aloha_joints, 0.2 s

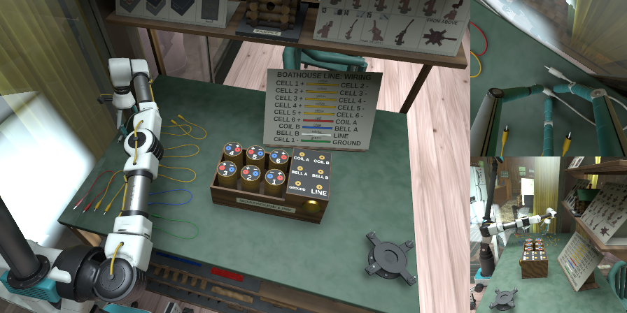R joints 115 -5 -97 23 -68 106 -148, 704 85 28, -24 9 -97, 97 -3 -24, 21, tips 0 -17 200, 15 8 199, -15 8 199. Torso joints 163. Base. Camera -80 -557 992, 60 14 -78, 19 -98 -3
[2.015, -0.092, -1.688, 0.394, -1.181, 1.848, -2.579, 0.12, 0.000, -0.017, 0.200, 0.015, 0.008, 0.199, -0.015, 0.008, 0.199, 0.163, 0.000, 0.000, 0.000]

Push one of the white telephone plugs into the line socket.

[2.012, -0.085, -1.687, 0.406, -1.182, 1.843, -2.574, 0.12, 0.000, -0.017, 0.200, 0.015, 0.008, 0.199, -0.015, 0.008, 0.199, 0.163, 0.000, 0.000, 0.000]
